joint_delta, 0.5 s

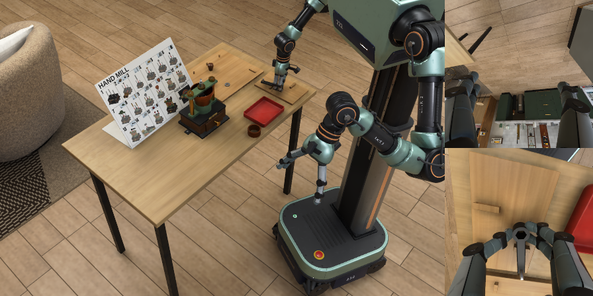R joints -51 42 95 38 -43 -35, 102 -454 35, 0 0 -100, 76 65 0, 17, tips 0 -16 144, 12 18 146, -12 17 146. L joints 7 36 132 30 -108 -58, 469 333 411, 44 8 -89, -18 98 0, 126, tips 0 75 145, 12 -74 147, -12 -74 147. Torso joints 920. Base. Camera 937 993 1382, -24 -64 -73, -93 37 -2

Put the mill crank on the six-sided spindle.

R462544545500506554486t500530484i500475489m500474488 L500501500501501500500 B500500500
